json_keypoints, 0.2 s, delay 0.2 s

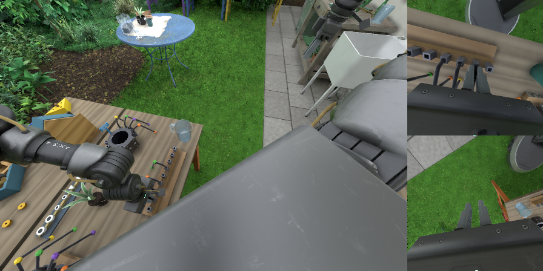R 395 -704 426, 12 7 -99, -54 84 0, 16. L 292 111 108, -3 -2 -100, -70 71 1, 7. Base. Camera 110 -36 717, 46 -28 -84, -51 -86 0
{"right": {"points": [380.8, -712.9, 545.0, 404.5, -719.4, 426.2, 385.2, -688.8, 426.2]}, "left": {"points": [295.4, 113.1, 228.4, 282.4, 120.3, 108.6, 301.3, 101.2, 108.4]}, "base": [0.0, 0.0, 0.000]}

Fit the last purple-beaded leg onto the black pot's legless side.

{"right": {"points": [380.8, -712.9, 545.1, 404.6, -719.4, 426.3, 385.2, -688.8, 426.2]}, "left": {"points": [302.6, 117.7, 262.6, 291.6, 122.6, 142.8, 305.7, 108.5, 142.6]}, "base": [-0.3, 0.0, 0.000]}
